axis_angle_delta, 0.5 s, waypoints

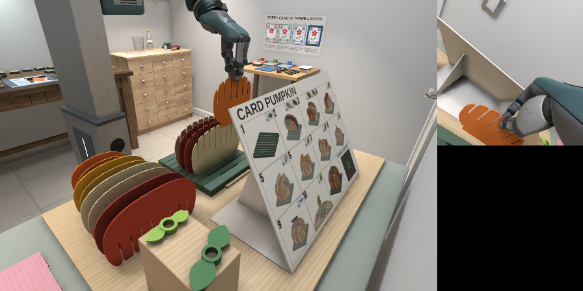R -54 -611 1120, -1 -7 -100, -21 -98 7, 0, tips 15 42 124, 16 55 125, 7 44 67. Base. Camera -537 -919 1246, 71 51 -47, 59 -81 1

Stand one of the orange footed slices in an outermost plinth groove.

position: -0.5 -0.1 -6.9; rotation: -0.18 0.71 0.68 2.1; thumb: 0.1 0.5 -0.2; index: 0.1 -0.5 -0.2; middle: 0.0 0.0 0.0
base: 0.0 0.0 0.0
